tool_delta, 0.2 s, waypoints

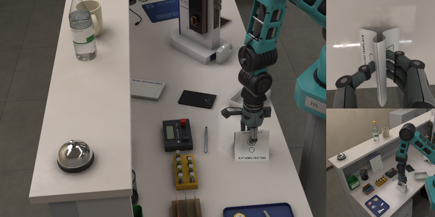R 212 1087 1171, 0 100 1, -6 0 100, 10, tips 0 -13 119, 19 12 122, 0 12 122, -19 12 122. Camera 1894, -3 63 77, 100 5 0

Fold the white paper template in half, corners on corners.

R500500488500500500493t500504499i500496499m500496499r500496499
